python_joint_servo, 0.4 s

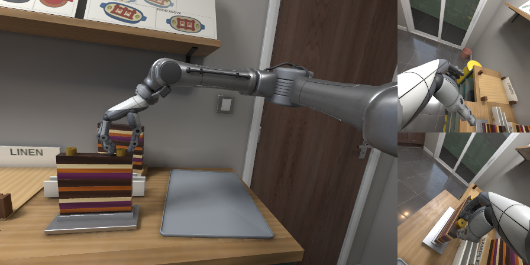R joints 85 61 -72 105 97 -53 2, 673 -127 217, 0 -1 -100, 50 86 -1, 31, tips 15 27 134, 25 74 135, 7 74 136, -12 74 132. L joints 93 82 -59 125 -108 88 -23, 574 229 371, 64 -49 -59, -36 -87 33, 104, tips 9 10 133, 25 -112 135, 7 -113 135, -11 -113 131. Torso joints 716. Base. Camera 195 89 386, 66 -72 -21, -72 -69 9
right.servo_j([1.487, 1.070, -1.265, 1.838, 1.691, -0.924, 0.042])
right.gripper.move(0.031)
right.move_thumb(0.015, 0.027, 0.134)
right.move_index(0.025, 0.074, 0.135)
right.move_middle(0.007, 0.074, 0.136)
right.move_ring(-0.012, 0.074, 0.132)
left.servo_j([1.615, 1.435, -1.028, 2.178, -1.884, 1.536, -0.395])
left.gripper.move(0.104)
left.move_thumb(0.009, 0.010, 0.133)
left.move_index(0.025, -0.112, 0.135)
left.move_middle(0.007, -0.113, 0.135)
left.move_ring(-0.011, -0.113, 0.131)
torso.move(0.716)
base.move(0.000, 0.000, 0.000)

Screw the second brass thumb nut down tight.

right.servo_j([1.449, 0.837, -1.055, 1.365, 2.151, -1.458, -1.069])
right.gripper.move(0.024)
right.move_thumb(0.016, 0.032, 0.134)
right.move_index(0.025, 0.070, 0.135)
right.move_middle(0.007, 0.070, 0.136)
right.move_ring(-0.012, 0.070, 0.132)
left.servo_j([1.610, 1.436, -1.030, 2.185, -1.890, 1.532, -0.388])
torso.move(0.720)
